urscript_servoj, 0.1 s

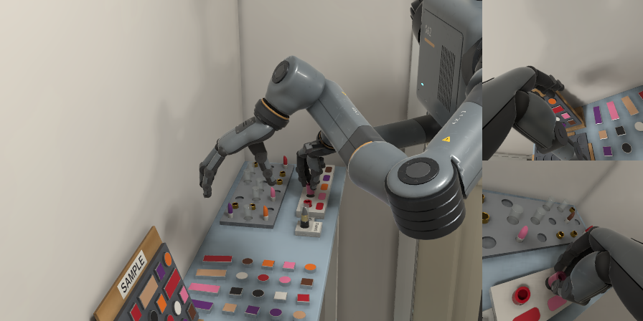R joints -35 17 -18 125 -30 -82 84, 317 -343 46, -1 1 -100, 41 -91 -1, 12, tips 17 33 123, 25 62 125, 6 63 124, -14 42 56. L joints 49 54 -58 131 34 -90 79, 514 75 274, 0 0 -100, -100 0 0, 96, tips 17 13 122, 29 -106 123, 6 -107 125, -18 -107 121. Torso joints 823. Base. Camera 552 1168 821, -4 -91 -42, -100 6 -4
servoj([-0.6074, 0.3024, -0.3091, 2.1761, -0.5151, -1.4273, 1.4660]) # right
rq_move(222) # right
set_thumb([0.017, 0.033, 0.123]) # right
set_index([0.025, 0.062, 0.125]) # right
set_middle([0.006, 0.063, 0.124]) # right
set_ring([-0.014, 0.042, 0.056]) # right
servoj([0.8510, 0.9438, -1.0088, 2.2929, 0.5898, -1.5684, 1.3796]) # left
rq_move(0) # left
set_thumb([0.017, 0.013, 0.122]) # left
set_index([0.029, -0.106, 0.123]) # left
set_middle([0.006, -0.107, 0.125]) # left
set_ring([-0.018, -0.107, 0.121]) # left
set_torso([0.823])
set_base([0.000, 0.000, 0.0000])

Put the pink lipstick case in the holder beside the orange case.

servoj([-0.6073, 0.3000, -0.3108, 2.1527, -0.5195, -1.4071, 1.4780]) # right
rq_move(255) # right
set_thumb([0.018, 0.045, 0.120]) # right
set_index([0.024, 0.056, 0.123]) # right
set_middle([0.006, 0.057, 0.121]) # right
set_ring([-0.013, 0.043, 0.056]) # right
set_base([0.000, 0.000, 0.0002])
